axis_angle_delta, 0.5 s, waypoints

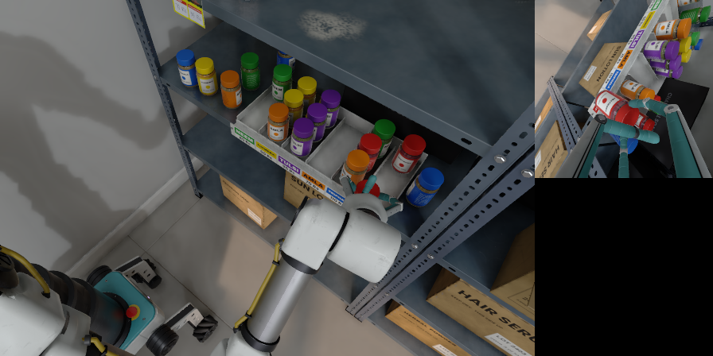R 587 -440 905, 64 25 -72, 74 1 67, 65, tips 0 54 154, 16 8 200, -39 22 200. Base. Camera 183 -520 1573, 40 33 -85, 63 -77 0

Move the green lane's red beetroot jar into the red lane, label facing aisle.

position: 9.1 -2.0 -0.4; rotation: -0.04 0.17 0.98 9.5; gripper: 5.0; thumb: 0.0 0.0 0.0; index: -1.3 0.1 -0.3; middle: 1.3 -0.5 -0.2
base: 0.0 0.0 0.0
